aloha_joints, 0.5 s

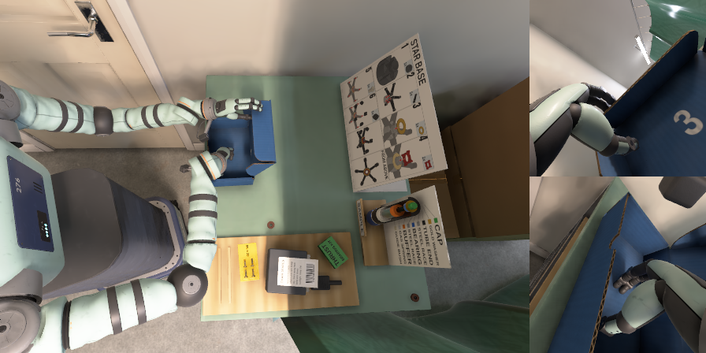R joints 73 22 -71 81 67 -69 43, 522 58 19, 5 -17 -98, 62 78 -10, 50, tips 13 8 105, 17 70 106, 4 70 105. L joints 29 14 -10 93 17 -4 4, 647 132 174, 88 -31 -37, -35 12 -93, 47, tips 12 -13 105, 18 -74 101, 3 -70 105. Torso joints 225. Base. Camera 493 -245 930, 15 24 -96, 94 -33 7
[0.505, 0.251, -0.171, 1.618, 0.294, -0.077, 0.068, 0.58, 0.012, -0.013, 0.105, 0.018, -0.074, 0.101, 0.003, -0.070, 0.105, 1.277, 0.384, -1.243, 1.421, 1.168, -1.209, 0.759, 0.62, 0.013, 0.008, 0.105, 0.017, 0.070, 0.106, 0.004, 0.070, 0.105, 0.225, 0.000, 0.000, 0.000]

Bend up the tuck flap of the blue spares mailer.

[0.497, 0.256, -0.153, 1.701, 0.330, -0.215, 0.107, 0.54, 0.012, -0.011, 0.105, 0.017, -0.066, 0.106, 0.004, -0.069, 0.105, 1.278, 0.369, -1.253, 1.392, 1.180, -1.217, 0.750, 0.67, 0.013, 0.008, 0.105, 0.019, 0.077, 0.105, 0.004, 0.071, 0.105, 0.224, 0.000, 0.000, 0.000]
